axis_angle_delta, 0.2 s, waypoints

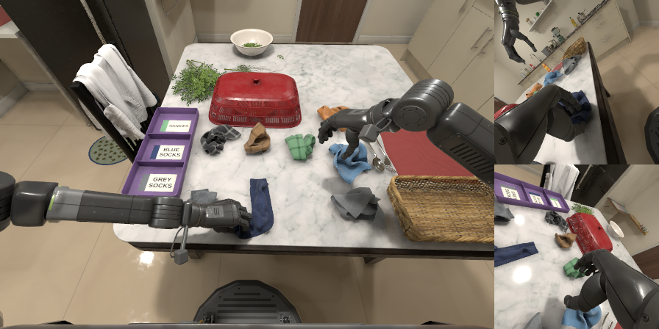R 463 -232 207, 0 0 -100, 82 57 0, 57, tips 15 11 124, 21 82 125, 4 83 125, -13 83 122, -27 85 109. L 308 29 21, 6 -30 -95, -20 93 -30, 23, tips 15 -30 124, 21 -67 125, 4 -68 125, -13 -65 122, -28 -67 109. Base. Head 0 52. Camera 77 -1 644, 60 0 -80, 0 -100 0

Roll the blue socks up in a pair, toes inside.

right position: 0.0 0.0 0.0; gripper: 5.6; thumb: 0.0 0.0 0.0; index: 0.0 0.0 0.0; middle: 0.0 0.0 0.0; ring: 0.0 0.0 0.0; little: 0.0 0.0 0.0
left position: 0.2 -0.4 0.0; rotation: -0.71 0.04 0.70 0.8; gripper: 0.0; thumb: 0.2 -2.2 -0.7; index: -0.1 1.1 -0.3; middle: 0.0 0.7 -0.2; ring: 0.0 0.2 0.0; little: 0.1 0.3 0.0
base: 0.0 0.0 0.0
head: -0.1 -0.1
